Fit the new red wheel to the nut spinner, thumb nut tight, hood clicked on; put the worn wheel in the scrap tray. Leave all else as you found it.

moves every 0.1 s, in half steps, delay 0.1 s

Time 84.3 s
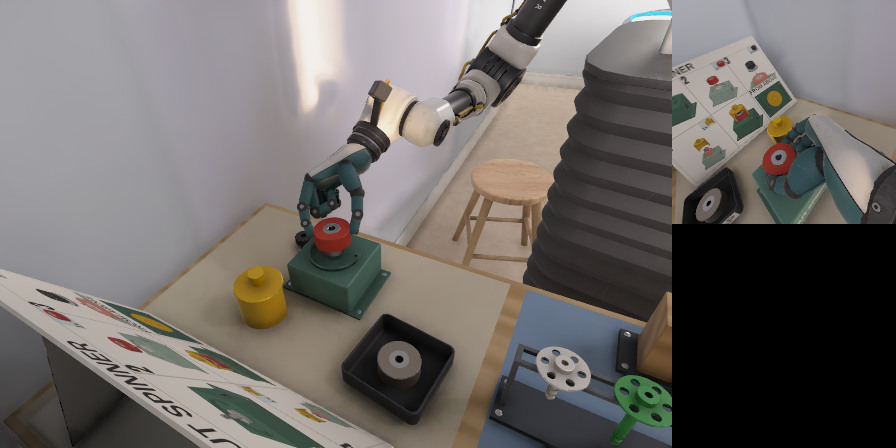C537 R490594369500561420400503502033t517514624i516578625m507545563r490543556l478542551e575573460

R502464498
R502466498
R502484500
R502494500
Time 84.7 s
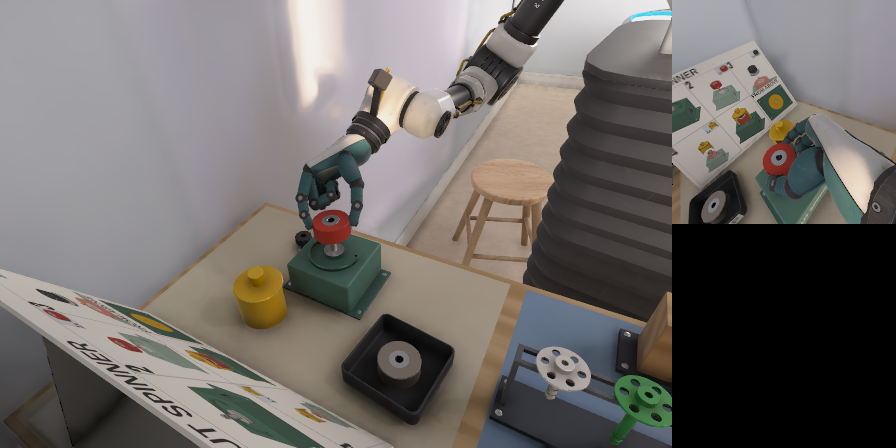C537 R490589369500561420400503502033t516514624i516578625m507545563r490543556l478542551e574572461

hold
hold
R502498500
R502500500502500502500
R502504500
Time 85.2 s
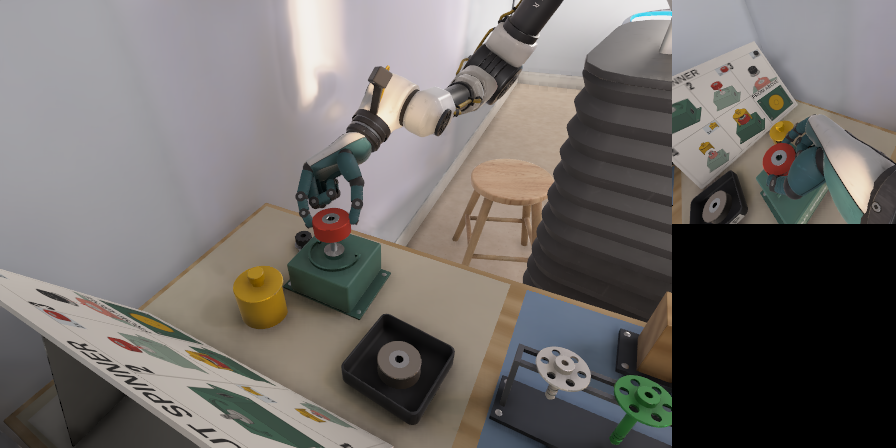C537 R490589369500561420400503502033t516514624i516578625m507545563r490543556l478542551e573572461

R504506498
R504508498
R502508498
R502510500
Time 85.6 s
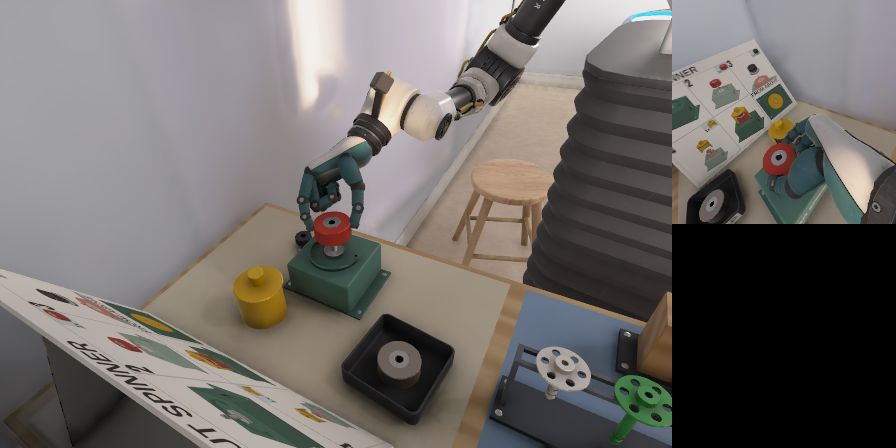C537 R490591369500561421400502502033t517514624i516578625m507545563r490543556l478542551e574573460

R502512500t500524495
R502510500
R502508498
R502508498
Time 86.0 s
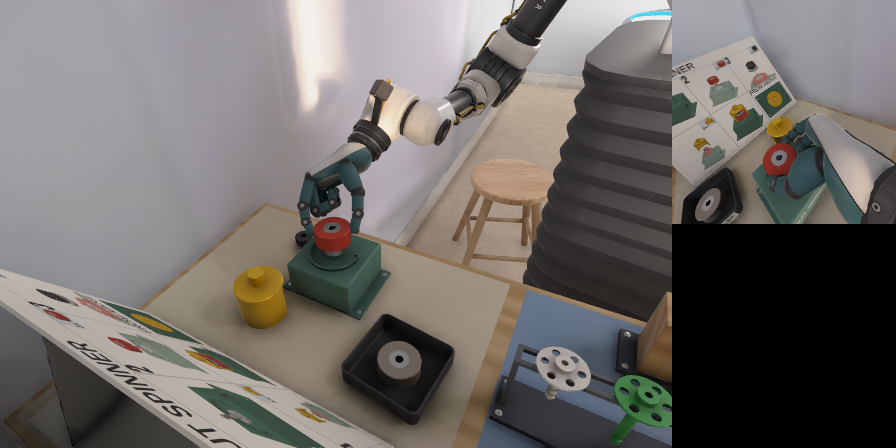C537 R490594369500561421400503502033t516514624i516578625m507545563r490543556l478542551e575573460

R502510500
R502496500
hold
hold
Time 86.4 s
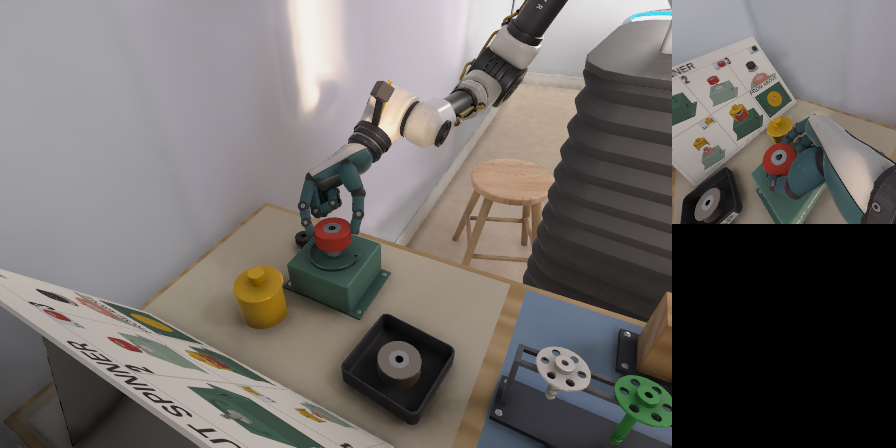C537 R490594369500561421400502502033t516514624i516578625m507545563r490543556l478542551e575573460

hold
hold
hold
R502478500
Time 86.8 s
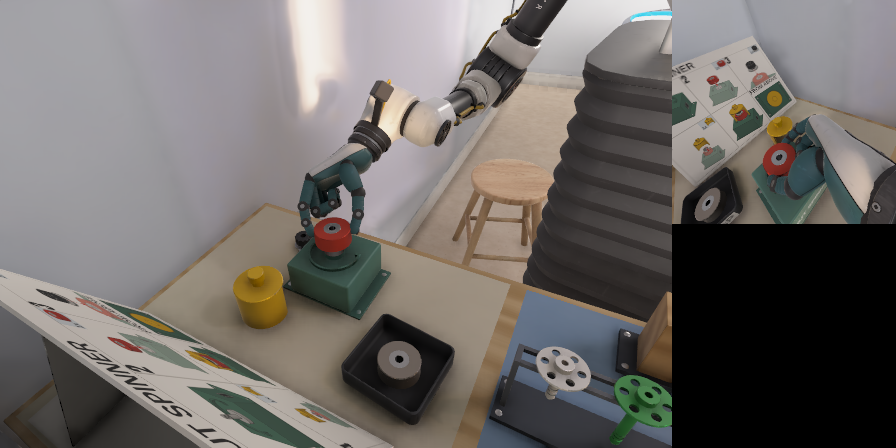C537 R490594369500561421400502502033t516514624i516578625m507545563r490543556l478542551e575573460

R502464500
R502466498
hold
hold
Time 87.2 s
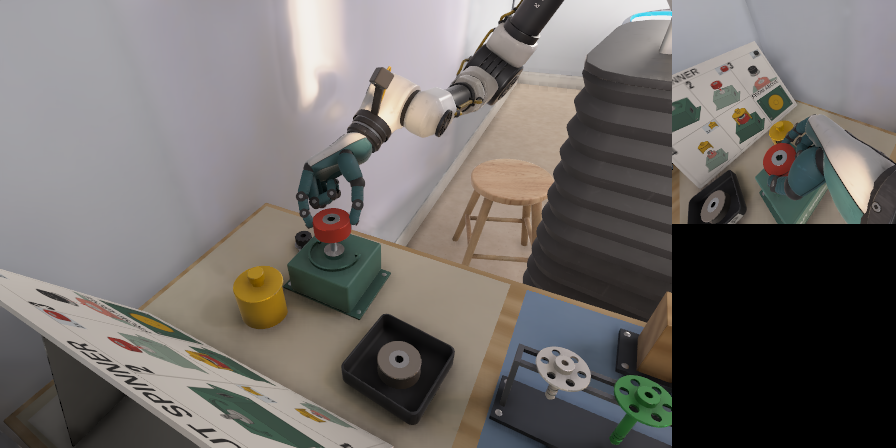C537 R490589369500561421400503502033t515514624i516578625m507545563r490543556l478542551e574572461

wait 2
R502498500500500504500
R502500498502500506500
R502504498
R502504498
